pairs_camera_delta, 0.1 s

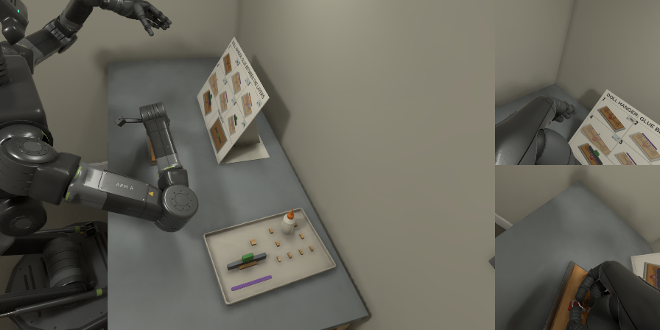R -328 -81 1155, -9 70 71, -21 -71 67, 2, tips 18 34 106, 19 57 108, 6 44 66, -10 41 59, -22 40 53. L -302 -472 1112, 68 68 28, -30 60 -74, 96, tips 15 12 123, 21 -106 124, 4 -106 125, -13 -107 122, -28 -104 102. Base. Camera 818, 9 -70 -71

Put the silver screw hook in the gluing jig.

R: position x=+0 y=+0 z=+0 grip=-2 thumb thumb_x=+0 thumb_y=+2 thumb_z=-1 index index_x=+1 index_y=-4 index_z=-2 middle middle_x=+0 middle_y=+0 middle_z=+0 ring ring_x=+0 ring_y=+0 ring_z=+0 little little_x=+0 little_y=+0 little_z=+0 | L: position x=+0 y=+0 z=+0 rotation rx=+0.1 ry=+0.0 rz=+0.0 | base forward=+0 left=+0 turn_left=+0.0
